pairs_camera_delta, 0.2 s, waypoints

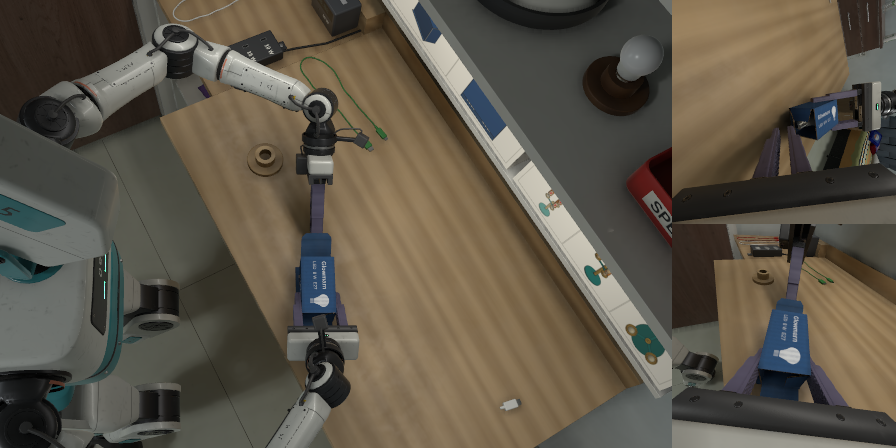R -38 154 1387, -9 -46 89, 99 1 11, 67. L -41 10 1427, -4 93 38, 10 38 -92, 14. Base. Camera 1373, 10 -37 -92

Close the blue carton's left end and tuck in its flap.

R: position x=-1 y=+4 z=+9 rotation rx=-0.5 ry=+0.0 rz=+0.0 grip=-6 | L: position x=+2 y=+23 z=-36 rotation rx=+3.2 ry=-0.1 rz=+0.3 grip=+1 | base forward=+0 left=+0 turn_left=+0.0
